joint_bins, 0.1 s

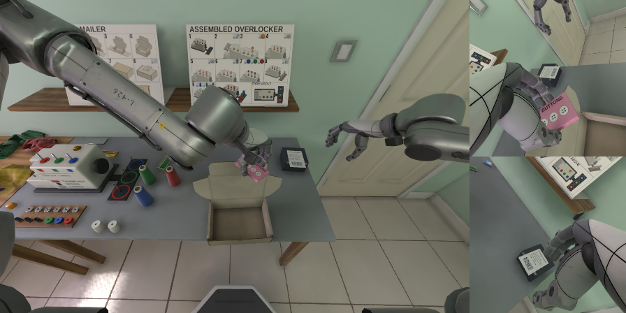R joints 49 100 -58 133 71 -37 32, 546 -361 1054, 6 4 -100, 88 47 7, 60, tips 12 13 134, 25 89 135, 7 89 136, -11 90 131. L joints 112 46 -103 142 51 -51 90, 441 -55 1089, -1 3 -100, -68 74 2, 45, tips 14 -21 134, 25 -82 136, 7 -82 135, -11 -81 131. Torso joints 749. Base. Head 0 46. Camera 134 -2 1449, 69 0 -72, 0 -100 0

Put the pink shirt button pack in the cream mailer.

128 128 128 128 128 128 128 149 128 128 128 128 128 128 128 128 128 128 128 128 115 122 123 126 113 133 116 74 128 128 128 128 128 128 128 128 128 128 128 128 128 128 128 128 128 128
